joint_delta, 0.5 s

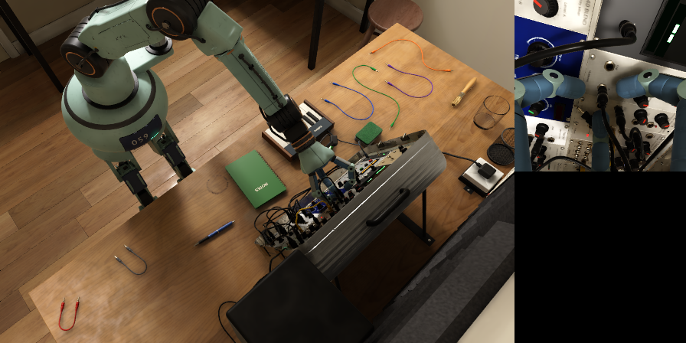R joints -28 44 96 49 -35 -17, 670 250 203, 87 0 -50, 48 -26 84, 33, tips 0 -24 132, 22 12 132, -21 13 132. Torso joints 292. Base. Camera 880 -187 1099, -39 31 -87, 66 75 -3

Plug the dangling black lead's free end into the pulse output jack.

R488467547501485510499t500500500i500500501m500499500
